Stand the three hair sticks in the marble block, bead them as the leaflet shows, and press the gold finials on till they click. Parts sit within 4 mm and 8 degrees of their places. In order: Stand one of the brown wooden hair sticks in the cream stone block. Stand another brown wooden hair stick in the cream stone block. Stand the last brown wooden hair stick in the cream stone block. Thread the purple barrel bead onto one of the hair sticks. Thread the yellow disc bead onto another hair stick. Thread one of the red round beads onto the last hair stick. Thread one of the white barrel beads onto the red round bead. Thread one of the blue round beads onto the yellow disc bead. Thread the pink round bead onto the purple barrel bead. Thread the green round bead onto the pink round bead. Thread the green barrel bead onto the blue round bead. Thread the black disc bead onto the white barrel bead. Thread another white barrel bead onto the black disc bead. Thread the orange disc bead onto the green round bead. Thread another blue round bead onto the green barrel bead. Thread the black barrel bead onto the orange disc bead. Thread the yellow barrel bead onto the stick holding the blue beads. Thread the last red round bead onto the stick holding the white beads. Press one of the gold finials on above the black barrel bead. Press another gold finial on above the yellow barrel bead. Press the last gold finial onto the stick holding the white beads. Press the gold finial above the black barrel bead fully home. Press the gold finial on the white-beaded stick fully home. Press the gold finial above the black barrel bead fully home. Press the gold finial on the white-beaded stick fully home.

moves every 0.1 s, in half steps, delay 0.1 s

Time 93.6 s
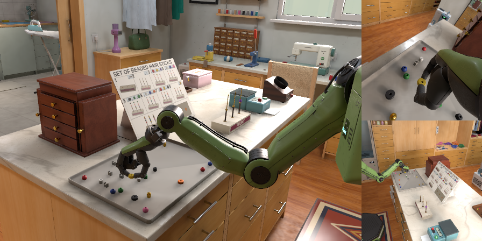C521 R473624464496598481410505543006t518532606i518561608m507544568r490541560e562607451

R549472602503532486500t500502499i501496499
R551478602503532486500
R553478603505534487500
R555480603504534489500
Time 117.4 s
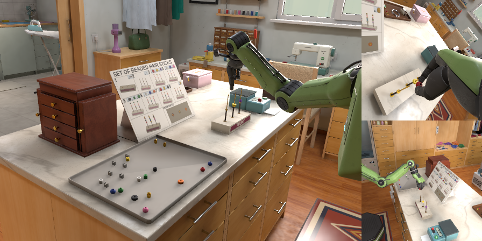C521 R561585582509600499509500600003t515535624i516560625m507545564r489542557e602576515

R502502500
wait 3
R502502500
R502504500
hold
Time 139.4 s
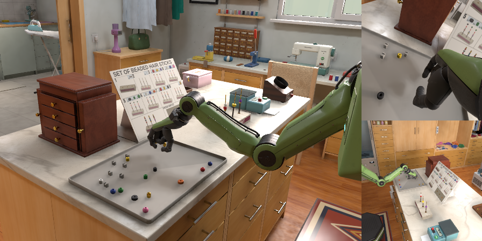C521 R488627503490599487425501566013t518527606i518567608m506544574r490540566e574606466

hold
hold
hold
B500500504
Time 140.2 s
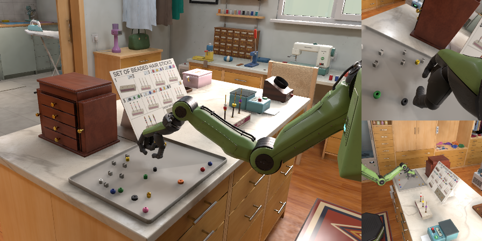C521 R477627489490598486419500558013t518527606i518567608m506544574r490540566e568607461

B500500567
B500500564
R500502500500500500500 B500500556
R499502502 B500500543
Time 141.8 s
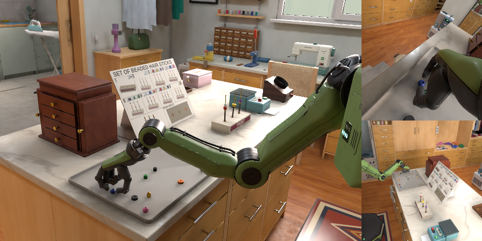C521 R459635451494598484407501536013t518527606i518567608m506544574r490540566e555608445

hold
hold
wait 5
Rt500505501i500495500
hold
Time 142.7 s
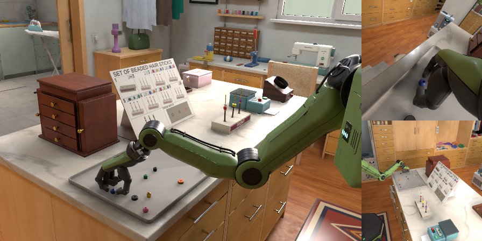C521 R458635451494598484407500536012t518528606i518567608m506544574r490540566e555608445

Rt500504500i501495500
Ri501495500
Rt500501500i501495500
Rt500502500i500495500
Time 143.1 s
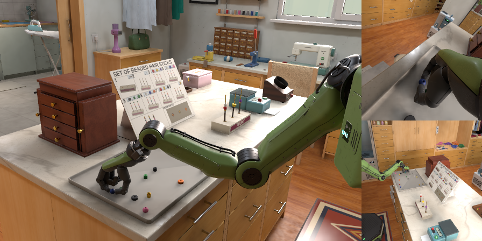C521 R458635451494598484407500536005t518532606i518560608m506544574r490540566e555608445

Rt500499499i500499499
Rt500502498i500497498m500500497r500500498
R500490500r500500497
R500468500t500504498i500496498m500500497
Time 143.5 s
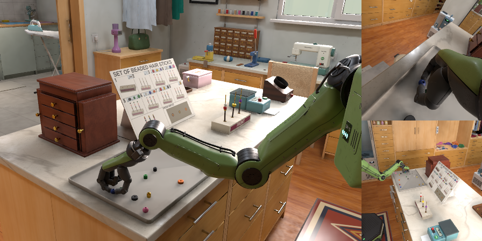C521 R459635451494598484407500536004t518532606i518558608m506544573r490540565e555608445

R504450514499506497500t500504499m500500497r500500497
R515444541496518488500i501496498m500500497r500500497
R528450571496526482500m500500497
R536460591498530480500m500500497r500501497
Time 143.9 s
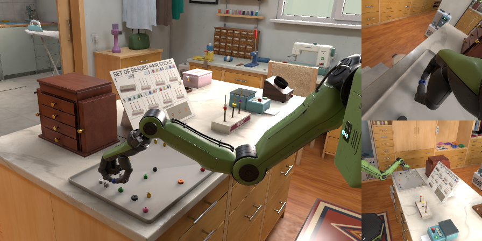C521 R461625457498598482410506543003t518533606i518558608m506544569r490540561e552604450

R543474600500532481500
R548480604502532482500m500500497
R550484605504532482500m500501498r500501499
R552486605504534482500
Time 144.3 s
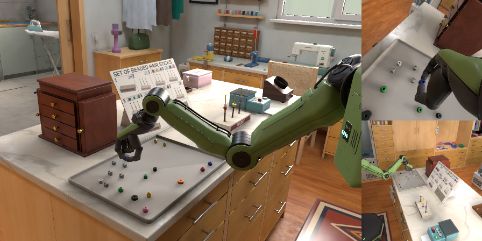C521 R470619478507598483424516563003t518533606i519558608m506544565r490541558e552600463

R554486606503534484500
R554486604505534485500
R557486603505534487500
R559484602506536489500
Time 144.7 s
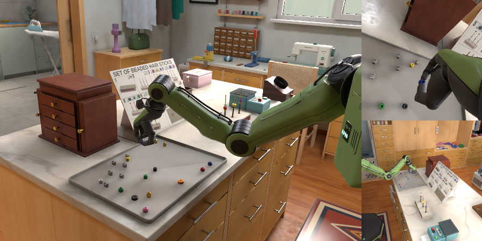C521 R481616499513598483444522580003t518533606i519558608m506545565r490542558e554595475

R562484601506536489500
R564484599507536492500
R564484599507538492500
R567482598508538494500
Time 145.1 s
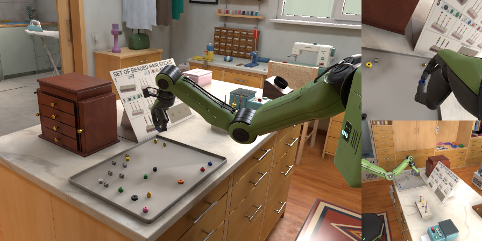C521 R493612520515597484469521593003t518533606i519558608m506545565r490542558e559590487

R568480596508538494500
R569482592508538496500
R570480591510540497500
R571480587511540500500
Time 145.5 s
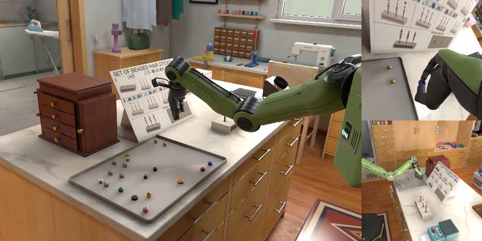C521 R507607540514598484497516599003t518533606i519558608m506545565r490542558e565584497

R572478583511538500500
R574478579511538500500
R573478575510538501500
R573478570510540501500
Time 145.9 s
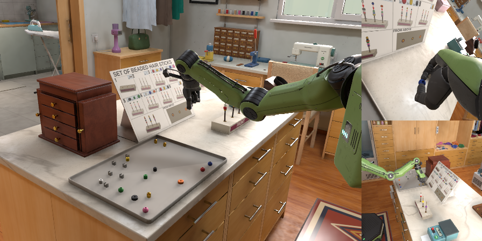C521 R521602558510599488525509596003t518533606i519558608m506545565r490542558e572578505

R573478564511538504500
R572476560511538504500
R572478555511538504500
R573478551511538504500
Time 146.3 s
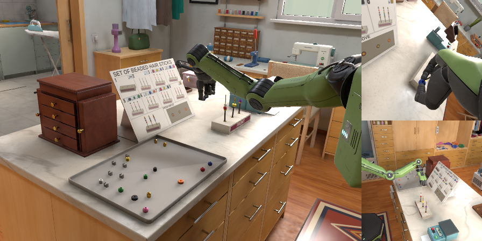C521 R535597572504600493551504586003t518533606i519558608m506545565r490542558e578572511

R570478548511538504500
R569478544511538506500
R567482539511538506500
R566484534511538506500
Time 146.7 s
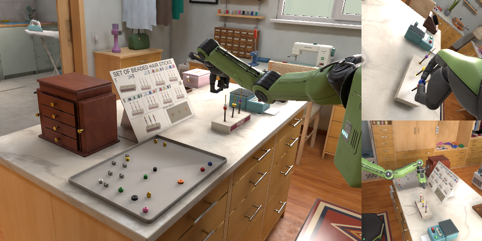C521 R550592583499600500573500569003t518533606i519558608m506545565r490542558e583566515

R563488531513538507500
R560490528513538507500
R556496522511538504500
R550502516511536504500e514488507
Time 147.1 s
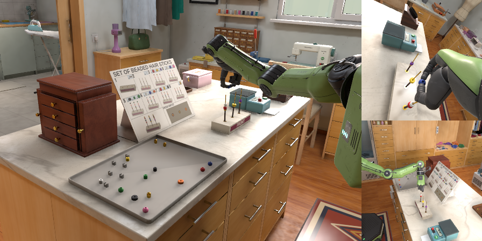C521 R562589590496599509589500546003t518533606i519558608m506545565r490542558e587561517

R538508512509530503500
R526514505507522505500
R516508503504514501500
R507506498502506501500
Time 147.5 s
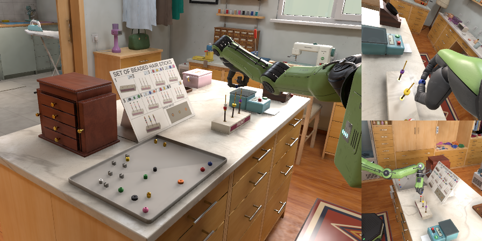C521 R569591593495599516596500527003t518533606i519558608m506545565r490542558e588561518

hold
hold
hold
R498510512500490500500
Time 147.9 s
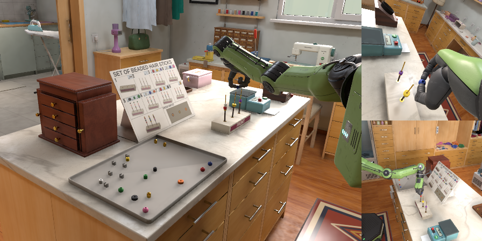C521 R570591593496599517597500526003t518533606i519558608m506545565r490542558e588561518

R495518521500482500500
R496520518500486500500
R498518506
R500516500
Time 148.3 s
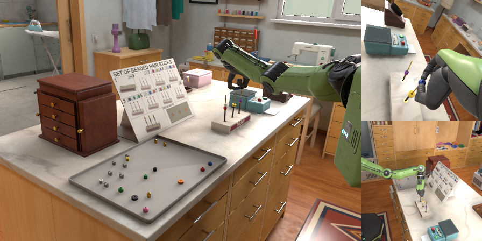C521 R569594596494599516594500534003t518533606i519558608m506545565r490542558e588561518

R501516498500502500500
hold
hold
hold
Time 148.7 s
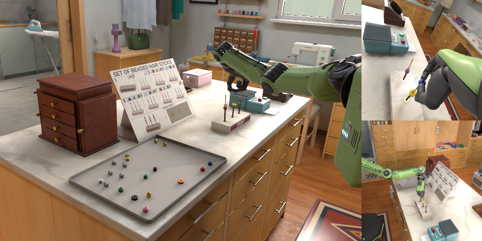C521 R569596596494599516594500533003t518533606i519558608m506545565r490542558e587562517

R498520499502502501500
R498536499502504501500
R498550499500504500500
R500550500
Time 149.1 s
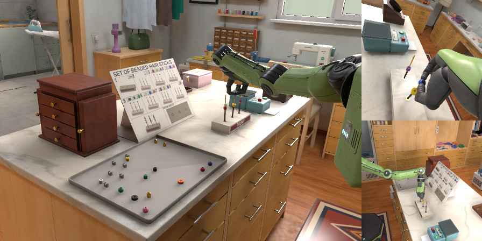C521 R569602596494598516595500531003t518533606i519558608m506545565r490542558e586563517

R501546498
R500536500
R500522500
hold
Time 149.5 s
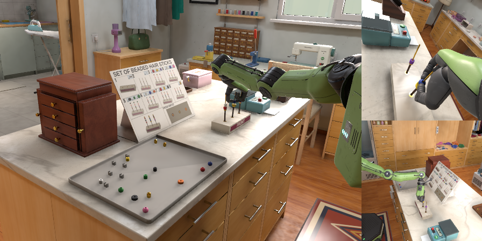C521 R569610596495599516595500531003t518533606i519558608m506545565r490542558e585565516

hold
Rt501504498i500496499
Rt501503498i500497499
Rt500501500i500499500
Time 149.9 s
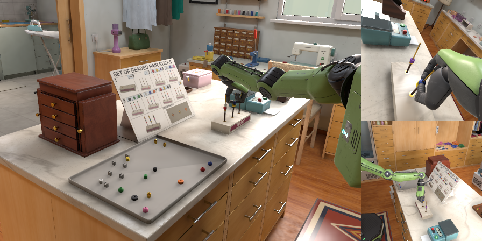C521 R569610596495599516595500531003t518534606i518558608m506545565r490542558e585565516

R501498498t499499500i500501499
Rt499497501i500502500
R500494500t500496500i500503499
R500480500t500495500i500504500
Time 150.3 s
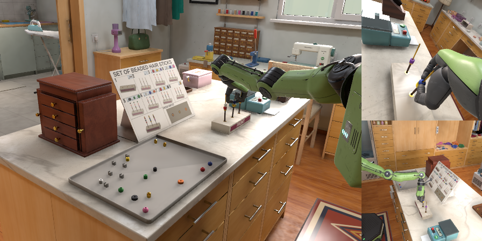C521 R569609596495599516595500531007t517531607i518561608m506545565r490542558e585565516

R501462498t500497500i499505500m500499504r500499504
R501446498500498500500m500500506r500499505
R501438498500494500500m500500506r500499506
R497444497499486496500i500501500m500500505r500499504
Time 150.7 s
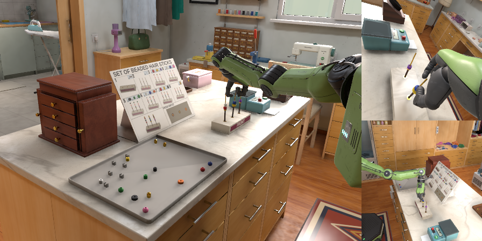C521 R569598596494598516594500533012t517528607i517565608m506544570r490541563e587562517

R494456494499480491500m500499504r500499503
R483472488496472486500r500500502
R475484481495468483500
R466496475493466483500
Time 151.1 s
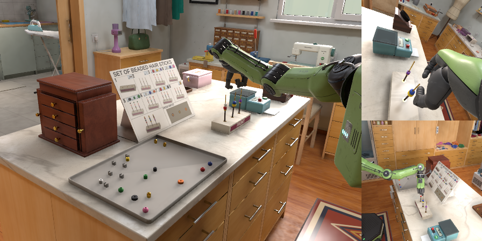C521 R566591594500599514586493550012t517528607i517566608m506543574r490540566e589563517

R461502471493464483500
R456508468493464485500
R456512463491464484500
R455516461491464484500
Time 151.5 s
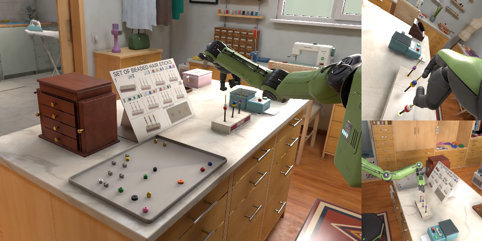C521 R557592587510599510569486571012t517528607i517566608m506543574r490540566e589568516

R453518458492464487500
R453520458492464487500
R452520455492464487500
R452520451491464488500
